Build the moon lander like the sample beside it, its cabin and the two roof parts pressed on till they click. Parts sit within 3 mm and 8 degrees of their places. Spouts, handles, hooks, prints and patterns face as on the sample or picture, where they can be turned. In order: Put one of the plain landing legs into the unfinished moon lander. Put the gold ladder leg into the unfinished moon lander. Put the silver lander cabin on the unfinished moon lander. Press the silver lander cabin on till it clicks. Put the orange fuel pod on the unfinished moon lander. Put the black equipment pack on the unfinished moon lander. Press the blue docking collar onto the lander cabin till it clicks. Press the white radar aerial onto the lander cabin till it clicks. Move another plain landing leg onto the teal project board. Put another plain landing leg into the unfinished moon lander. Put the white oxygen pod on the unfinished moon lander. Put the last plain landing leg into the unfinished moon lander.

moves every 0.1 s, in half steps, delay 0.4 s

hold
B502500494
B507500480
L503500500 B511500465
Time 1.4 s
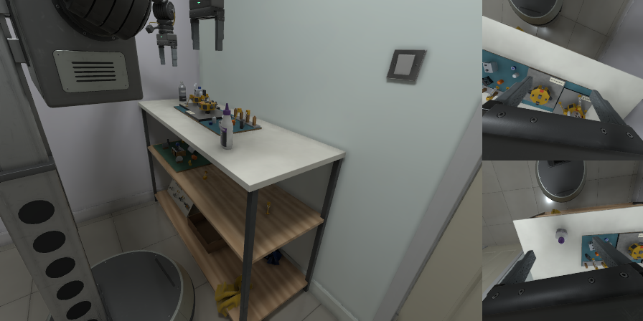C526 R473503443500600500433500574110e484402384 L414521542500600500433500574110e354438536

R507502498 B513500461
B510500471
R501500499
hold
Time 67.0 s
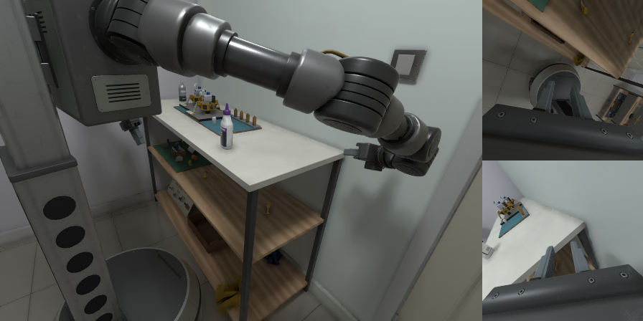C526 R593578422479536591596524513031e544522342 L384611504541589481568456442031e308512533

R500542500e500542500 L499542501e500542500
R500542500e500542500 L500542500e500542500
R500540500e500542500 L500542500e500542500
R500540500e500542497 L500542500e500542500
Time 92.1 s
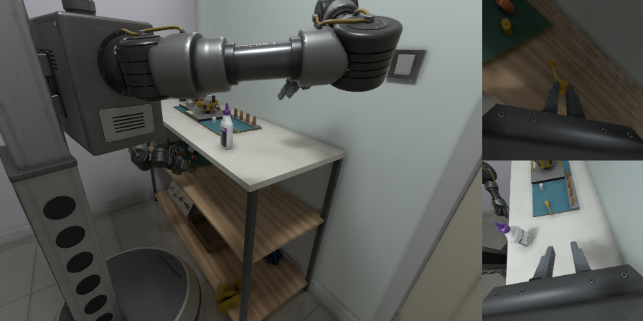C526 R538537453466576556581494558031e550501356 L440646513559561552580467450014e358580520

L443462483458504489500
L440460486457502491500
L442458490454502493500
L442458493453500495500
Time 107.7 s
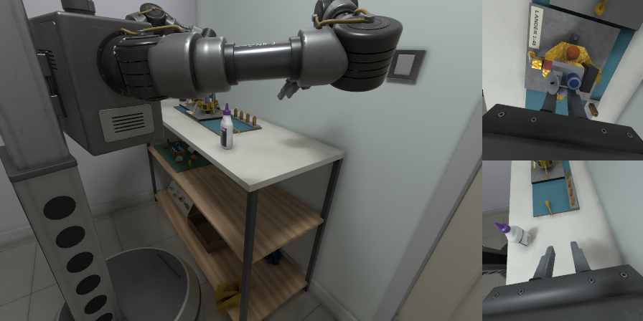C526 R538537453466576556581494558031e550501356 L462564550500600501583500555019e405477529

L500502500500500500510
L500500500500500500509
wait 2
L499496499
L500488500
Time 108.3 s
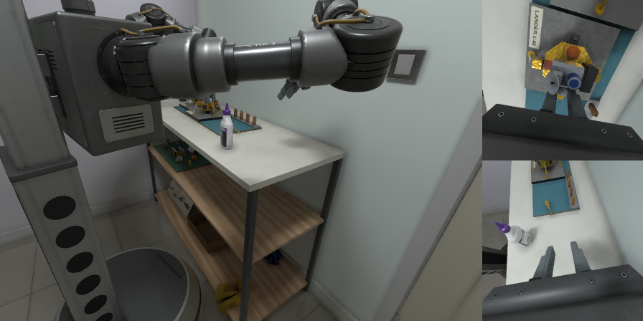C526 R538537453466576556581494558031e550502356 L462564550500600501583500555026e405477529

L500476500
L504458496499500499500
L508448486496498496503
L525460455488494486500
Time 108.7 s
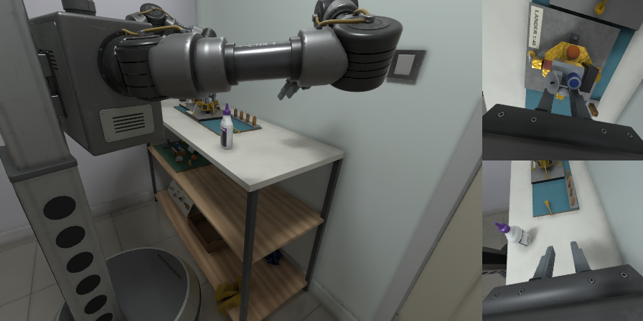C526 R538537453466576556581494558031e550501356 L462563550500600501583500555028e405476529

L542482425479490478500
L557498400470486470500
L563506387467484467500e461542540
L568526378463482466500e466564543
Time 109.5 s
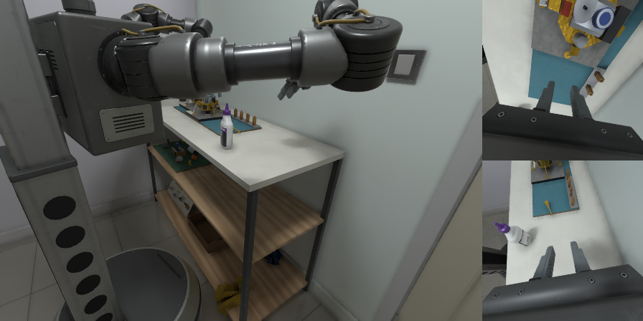C526 R538537453466576556581494558031e550501356 L475555528523595481576494564031e396480536

L526540454482494487500
L512516478
hold
hold
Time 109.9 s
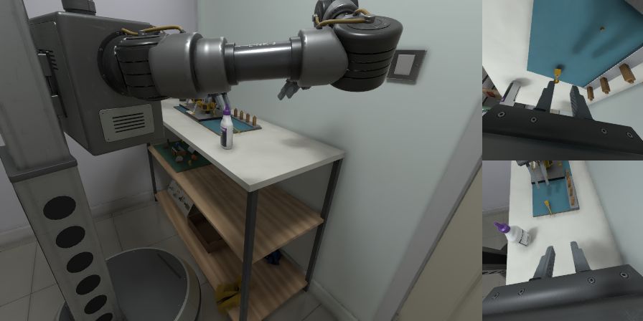C526 R538537453466576556581494558031e550501356 L488569505545581462568497573031e396502541

hold
L499508499
L500516497499500501500
L501530499
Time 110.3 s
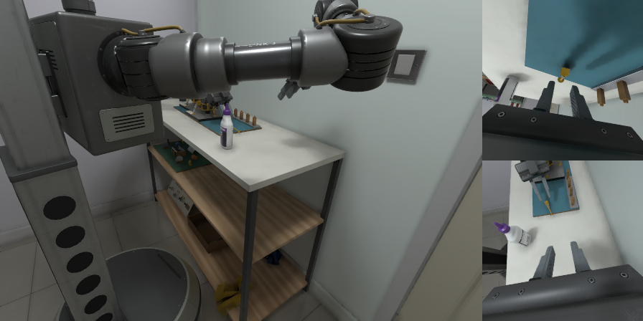C526 R538537453466576556581494558031e550501356 L490572501548577459567498575031e396506541

L503538500499498501500
L500534500e504512498
L499522501e503504500
L499510501e500502500
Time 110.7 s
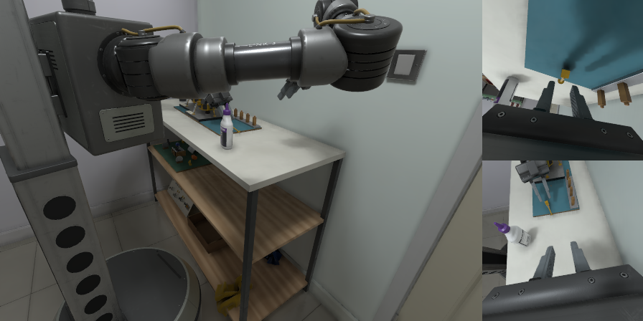C526 R538537453466576556581494558031e550501356 L490574501548577459567499574031e396508541

Le500502500
hold
L500496500500500500478
L499500499
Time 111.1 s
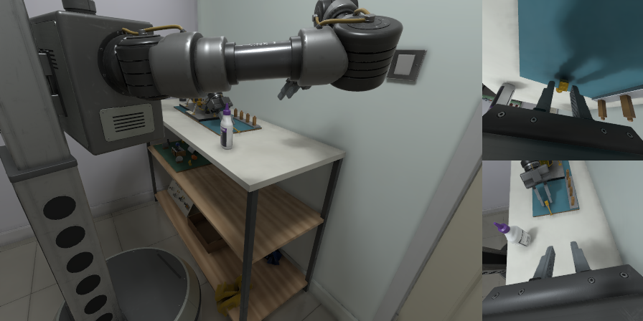C526 R538537453466576556581494558031e550501356 L490580501548577459566499575031e397510541

hold
hold
hold
L500500500500500500494
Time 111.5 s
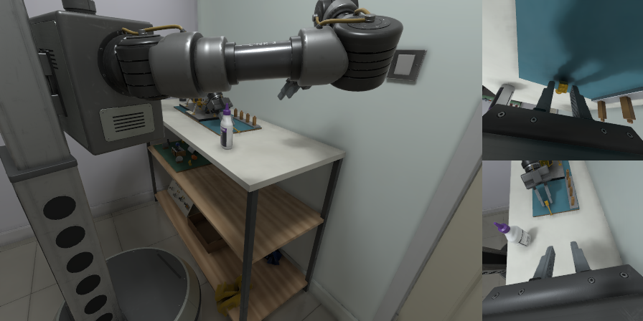C526 R538537453466576556581494558031e550501356 L490580501548577459566499575023e397510541

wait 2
L500484500
L499464501503502500500
L493434513510514495500
L484412526521530489500
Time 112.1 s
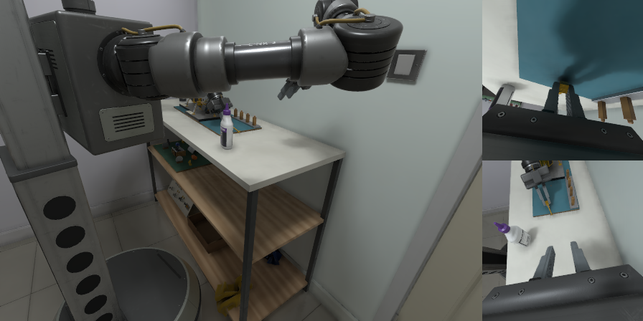C526 R538537453466576556581494558031e550501356 L490580501548578459566499575014e397510541

L472400545535552483500
L463396561549572477500
L458400570553584475500
L457398574553590475500e473388473
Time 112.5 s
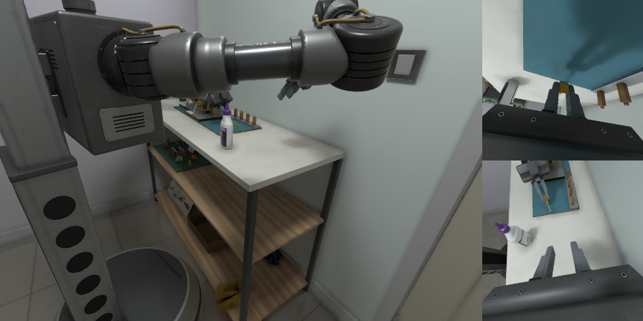C526 R538537453466576556581494558031e550501356 L489569503547579460573492568014e395501541

L457398574551594477500e478388461
L457398574549594477500e485392454
L457398574547596478500
L457402574544596481500
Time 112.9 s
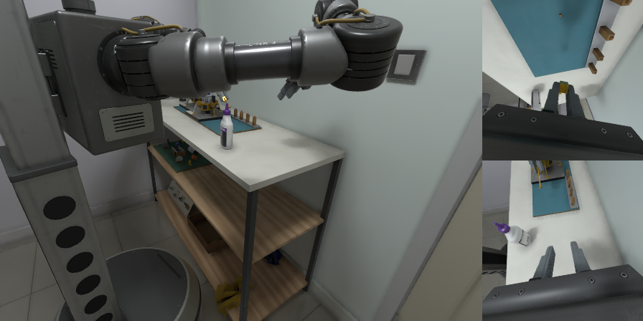C526 R538537453466576556581494558031e550501356 L481548517539585464592462512014e389480538

L457418574543598483500e513430444
L458444573539598484500e522460458
L458474575538600486500e531484472
L458498575535600489500e535500483
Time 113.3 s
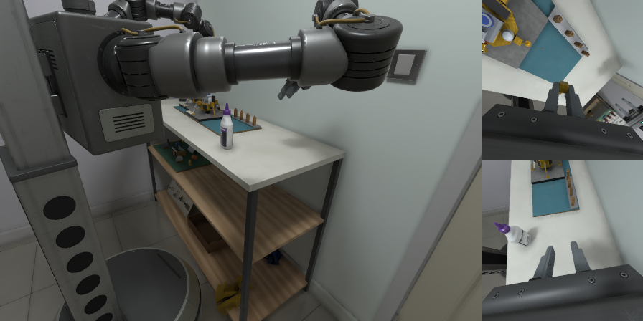C526 R538537453466576556581494558031e550501356 L472527532531590470568457441014e387459528

L458528575534602490500e535516497
L457556574531604490500e530532511
L457586574528606493500e524548524
L457602574524604495500e520560532
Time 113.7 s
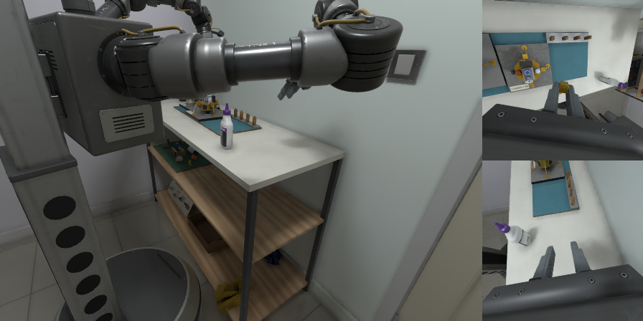C526 R538537453466576556581494558031e550501356 L463519547522595476508474404014e392454522

L462608563520588496500e514560535
L470608548515570498500e503556532
L483606528510544498500e497554533
L492600512e496558534
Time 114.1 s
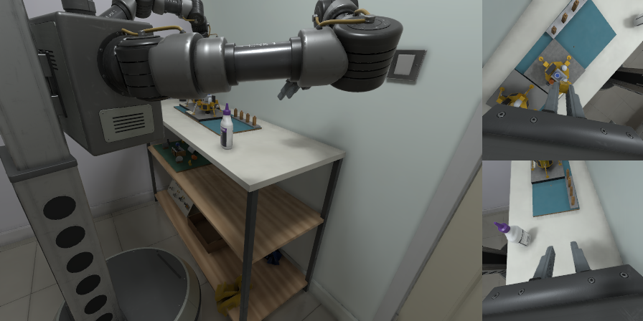C526 R538537453466576556581494558031e550501356 L454534562512598483439494421014e397462526

L499574501501504499500e494548527
L500546500
L500518500
hold
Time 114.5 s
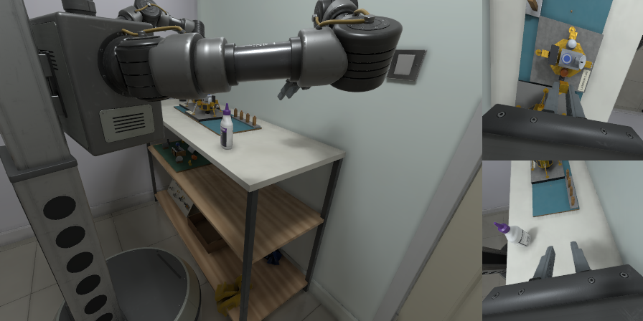C526 R538537453466576556581494558031e550501356 L450556569508599486416499446014e397474533

hold
hold
hold
L500502500
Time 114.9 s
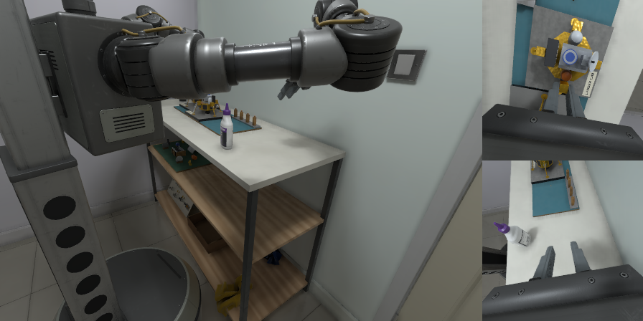C526 R538537453466576556581494558031e550502356 L450562569508599486416500446014e396478535

L500506500
L500510500
L499512501499498499500
L497512500
L499510499
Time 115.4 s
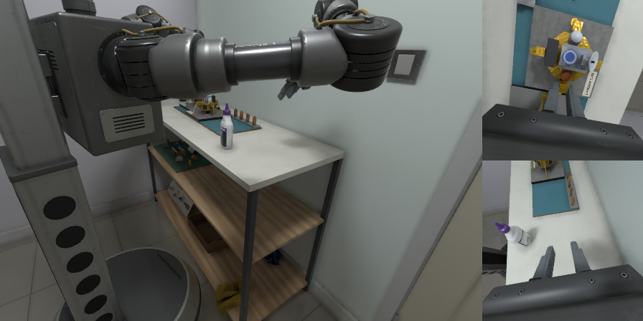C526 R538537453466576556581494558031e550502356 L450562569508599486416500446014e396479535

L500510500
L500512500
L500514500
L500514500
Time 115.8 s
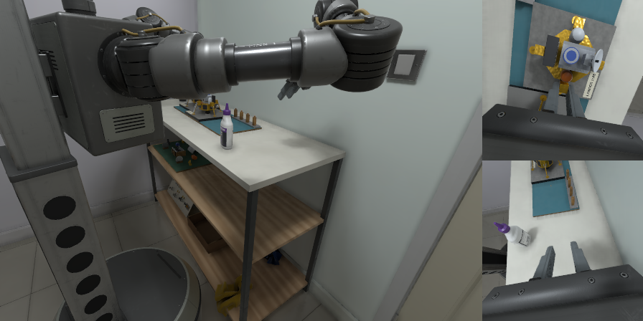C526 R538537453466576556581494558031e550502356 L450565569509599486416500445014e395480536

L500514500
hold
hold
L500504500
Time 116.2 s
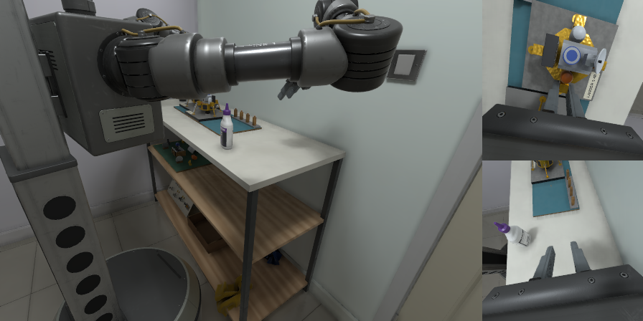C526 R538537453466576556581494558031e550502356 L450567569509599486416500445014e395481536

L500502500500502500510
L500500500500502500509
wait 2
L500498500
L500484500
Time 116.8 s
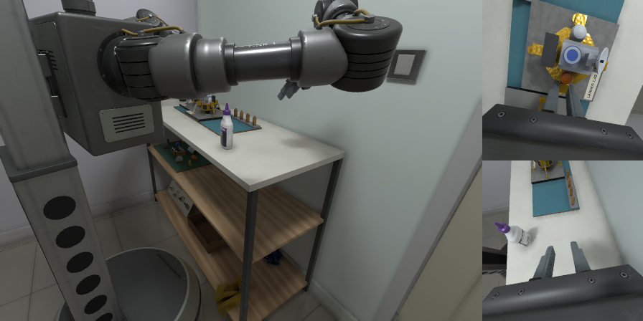C526 R538537453466576556581494558031e550502356 L450567569509598485416500446014e395482536

L500466500
L497438497501500501500
L488414492503500503540
L467400480509500505540
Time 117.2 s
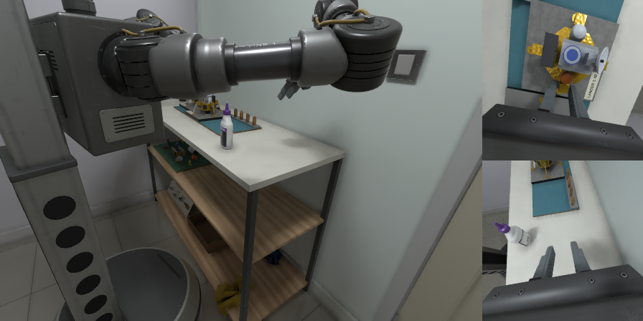C526 R538537453466576556581494558031e549502356 L450567569509598485416500446023e395481536

L443396467512500508540e440422483
L426398459515500511540
L423404459516500512540
L442426469513500509527
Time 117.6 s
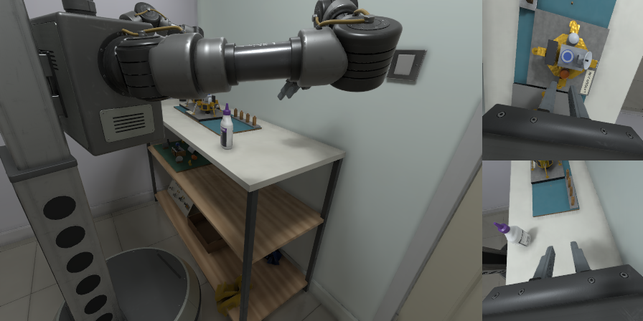C526 R538537453466576556581494558031e550502356 L448553568508599487416500446023e393470532

L465450479507500507500e471454473
L487476491
L496492499
hold
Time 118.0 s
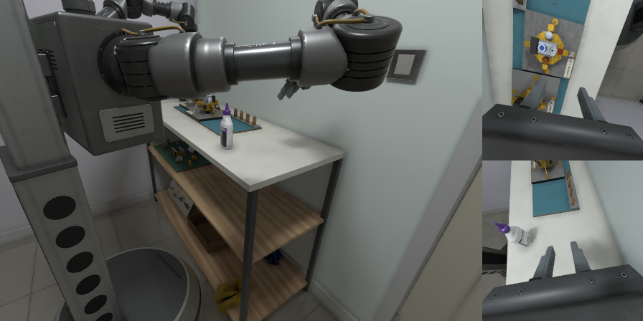C526 R538537453466576556581494559031e550501356 L434533561502600498416500446075e378455527

hold
hold
hold
hold
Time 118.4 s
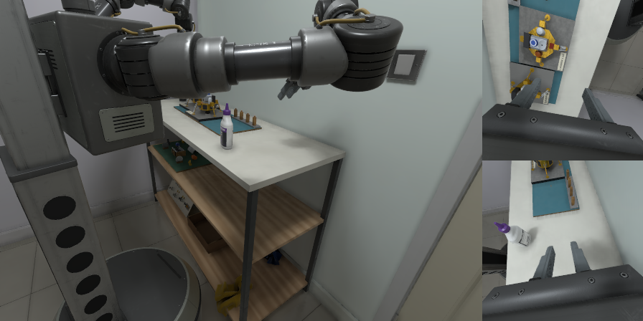C526 R538537453466576556581494558031e550501356 L431528559499600500416500446080e377452525

hold
hold
hold
hold
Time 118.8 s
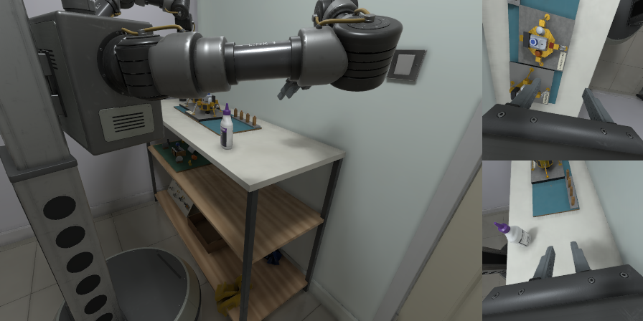C526 R538537453466576556581494558031e550501356 L431528559499600500416499446080e377452525

hold
hold
hold
hold
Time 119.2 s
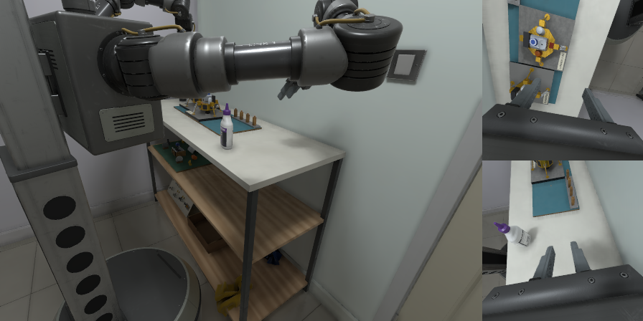C526 R538537453466576556581494558031e550501356 L431528559499600500416499446080e377452525

hold
hold
hold
hold
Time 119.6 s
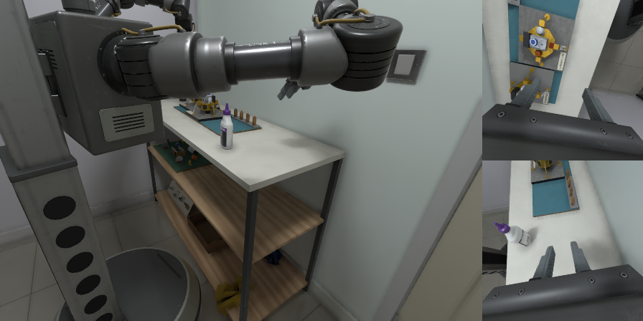C526 R538537453466576556581494558031e550501356 L431528559499600500416499446080e377452525

done
